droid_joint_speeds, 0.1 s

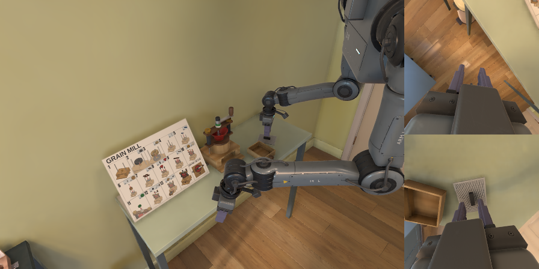R joints -12 -1 25 82 -12 -70 -6, 301 -386 53, 0 0 -100, -13 -99 0, 30. L joints -8 -1 3 97 3 -74 -3, 435 270 167, 26 2 -97, 6 -100 0, 34. Torso joints 705. Base. Camera 300 790 908, 25 -77 -59, -96 -25 -9

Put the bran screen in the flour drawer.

[0.07, 0.06, -0.07, -0.23, 0.06, 0.15, 0.01, 0.68, 0.00, 0.00, 0.00, 0.00, 0.00, 0.00, 0.00, 0.64, -0.001, 0.000, 0.000, 0.00]
